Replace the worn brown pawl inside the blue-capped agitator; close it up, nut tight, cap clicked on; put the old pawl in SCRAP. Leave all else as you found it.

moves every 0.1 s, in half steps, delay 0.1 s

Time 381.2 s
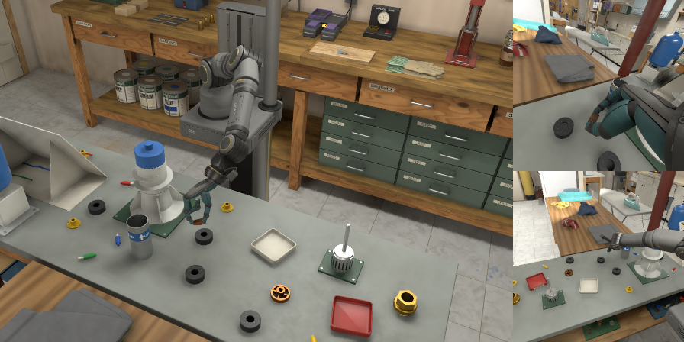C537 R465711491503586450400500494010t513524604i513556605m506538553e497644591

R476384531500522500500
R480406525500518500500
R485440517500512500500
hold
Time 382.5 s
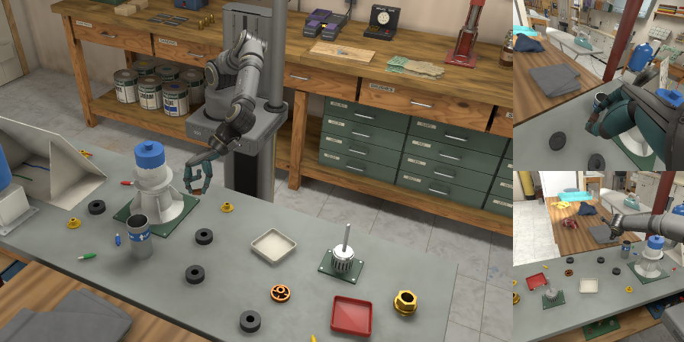C537 R470693491497586450400500506010t513524604i513556605m506538553e504636592

B499550500
B500556500
B500562500
R499500498 B500566500
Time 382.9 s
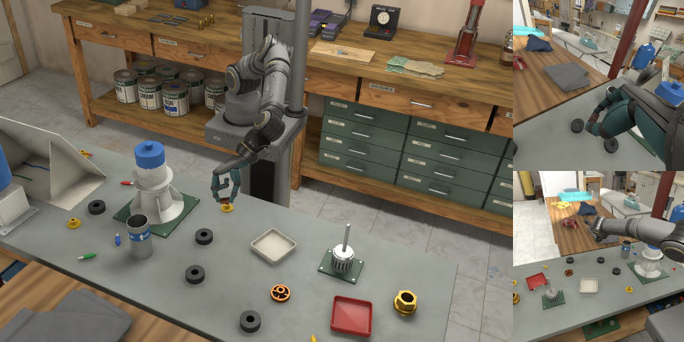C537 R491693481497586450400500506010t513524604i513556605m506538553e524636582

B499570500
B499572500
B499573500
B500572500
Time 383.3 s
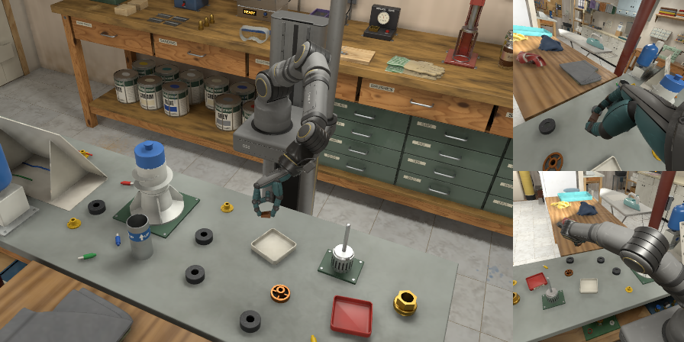C537 R518693468497586450400500506010t513524604i513556605m506538553e551637569

B500571499
B500568499
B499564500
B499559500
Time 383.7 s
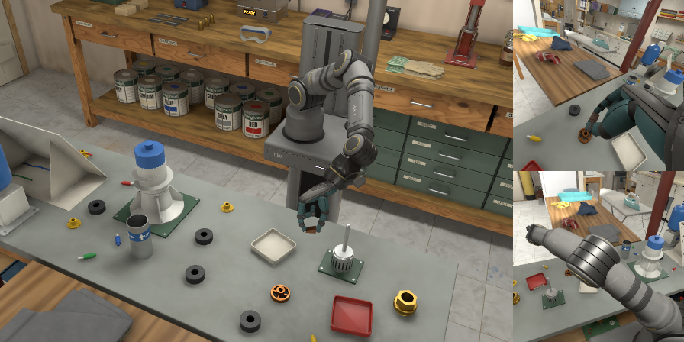C537 R544693455497587450400500507010t513524604i513556605m506538553e577636556

B499554500
B500547500
B500540500
B500531500
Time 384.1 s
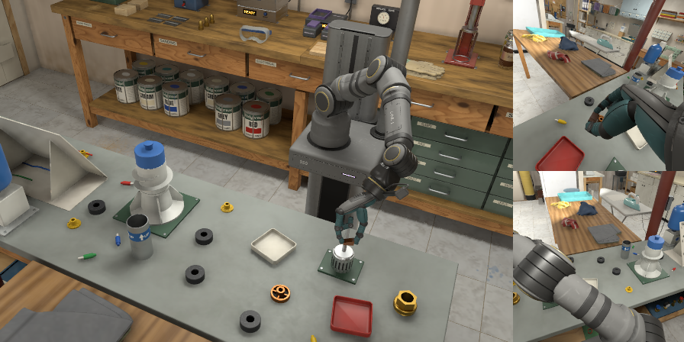C537 R562693447497587450400500507010t513524604i513556605m506538553e596636547

B500523500
B500513500
hold
hold
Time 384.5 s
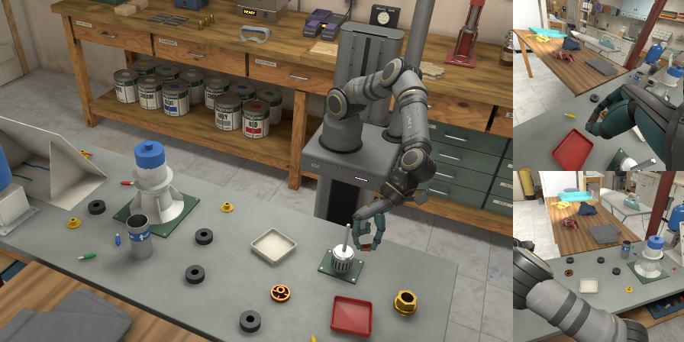C537 R568693444497587450400500507010t513524604i513556605m506538553e601636544

hold
hold
R499528503
R496558506
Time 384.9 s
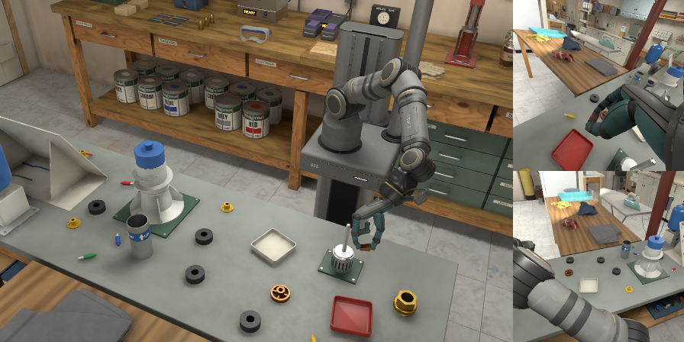C537 R567694444497586450400500507010t513524604i513556605m506538553e601637544

R494596507
R497618508
R495634509500502500500
R494634511
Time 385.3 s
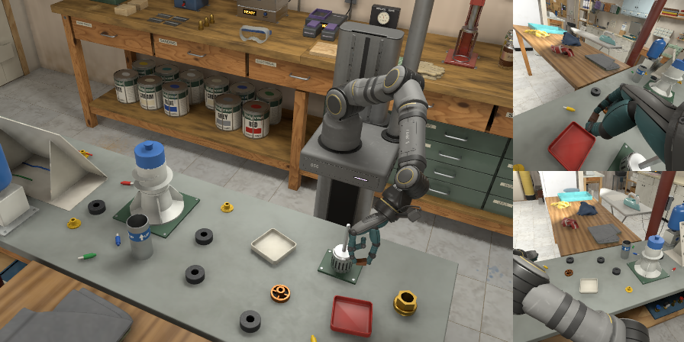C537 R567712445496587450400500507010t513524604i513556605m506538553e605643541

R496620510
R495598509
R496562506
R497530503
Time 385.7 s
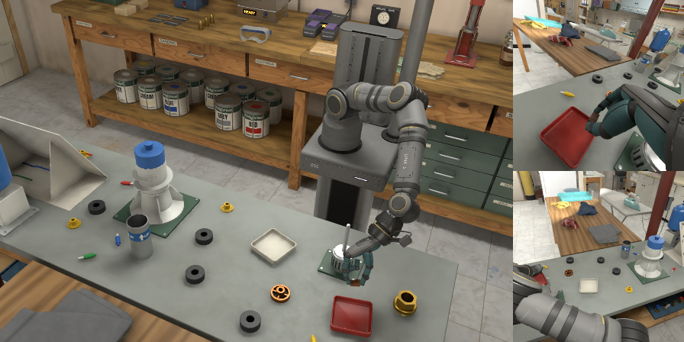C537 R567730446496586450400500507010t513524604i513556605m506538553e608652537

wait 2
R498500501
hold
R498510494
R498530484
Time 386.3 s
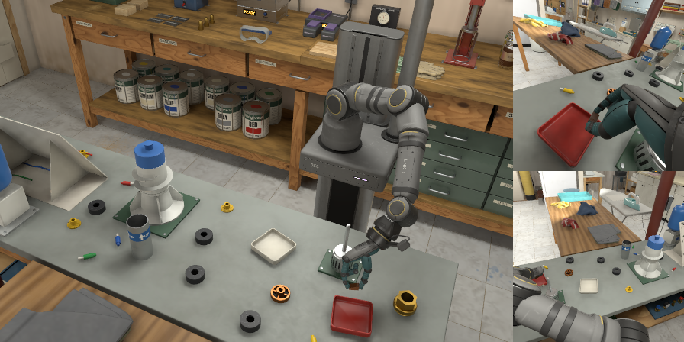C537 R567731446496586450400500507010t513524604i513556605m506538553e608653537

R497550473
R499564466
R499564466
R499554470
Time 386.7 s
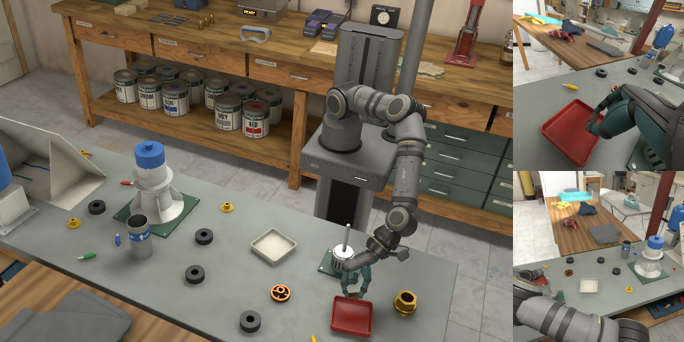C537 R566739442496587450400500508010t513524604i513556605m506538553e605662532

R497542477
R496534480
R498526486
hold
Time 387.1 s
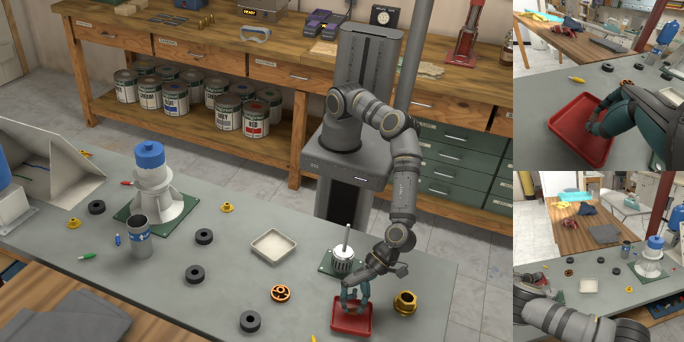C537 R566746438496587450400500507010t513524604i513556605m506538553e603670530

R498506496
hold
hold
hold
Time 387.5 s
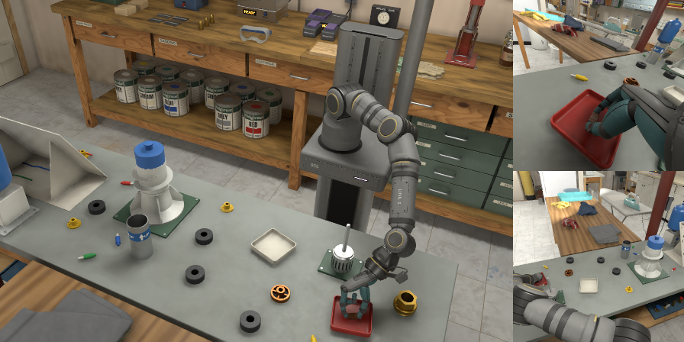C537 R566748437496587450400500507010t513524604i513556605m506538553e602671529

R498498501500502500500t500505499i501495499
Rt499500500i500499500
Rt500499500i500501500
R498496501500500500500t500498500i500502500
R499478503500498500500t500498500i500502500
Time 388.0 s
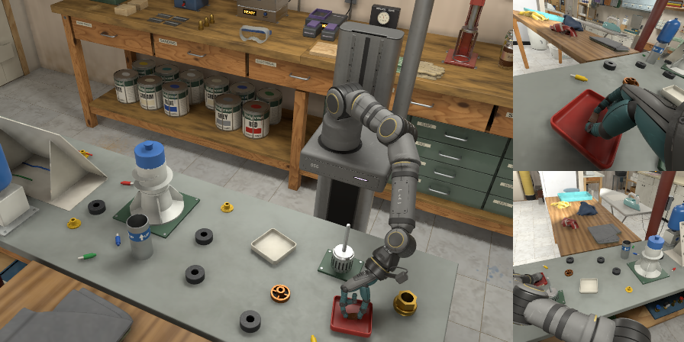C537 R566748437496587450400500508013t512522604i512557605m506538553e602671529

R499456503t500497500i500503500
R501426513t500494500i500505500m500499504
R501404523m500500505
R500390537m500500505
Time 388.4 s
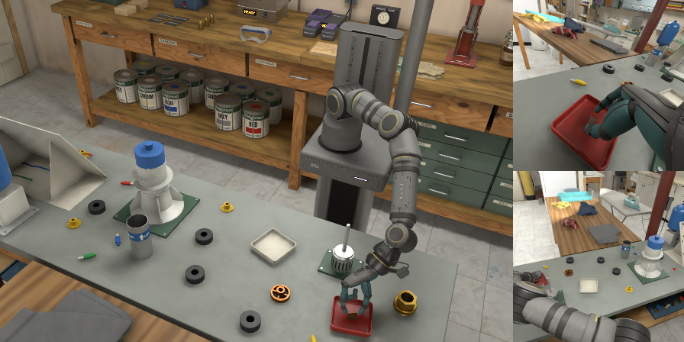C537 R566740438496586450400500507018t512518604i512561605m506537555e604662532

R501386545m500500505
R501386549i500501500m500500504
R502390551m500499504
R501404545
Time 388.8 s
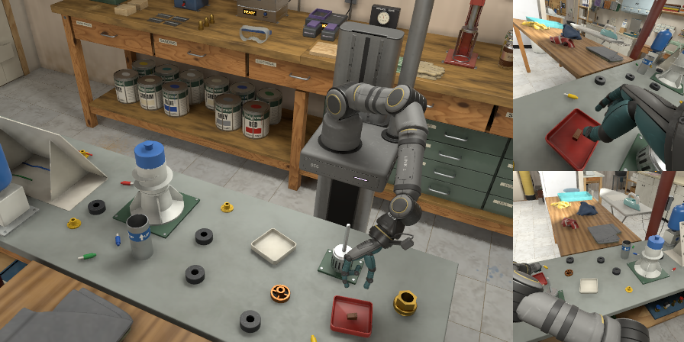C537 R567721445496586450400500507022t512516604i512563605m506537561e607646540

R500424537
R498452522
hold
hold
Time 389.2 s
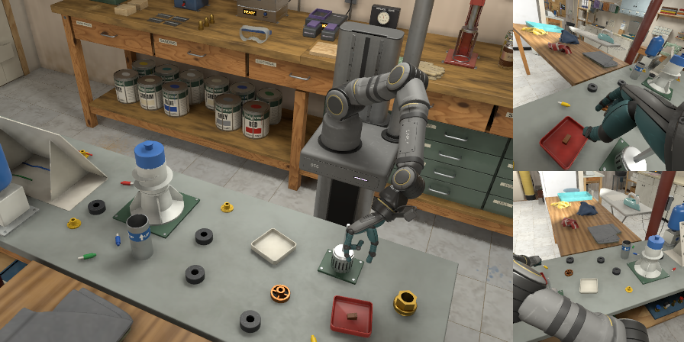C537 R567709451496586450400500507022t512516604i512564605m506536562e607639546

R498498501
hold
hold
hold
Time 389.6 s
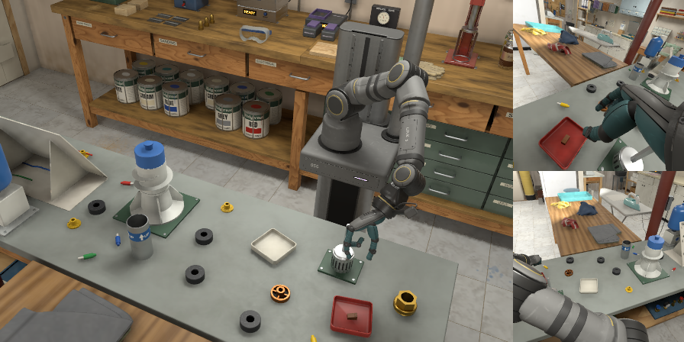C537 R567709451496587450400500507022t512516604i512564605m506536562e607638546

hold
hold
hold
hold
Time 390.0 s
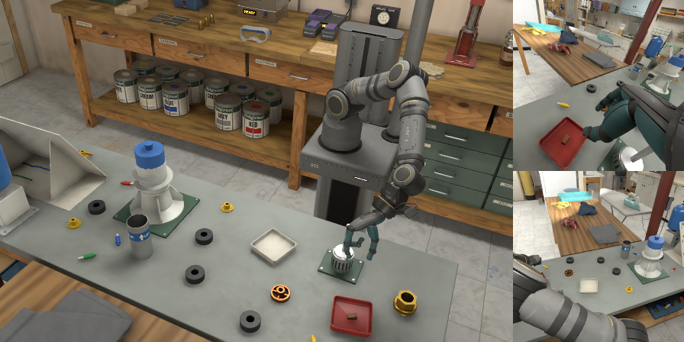C537 R567709451496587450400500507022t512516604i512564605m506536562e607639546

done
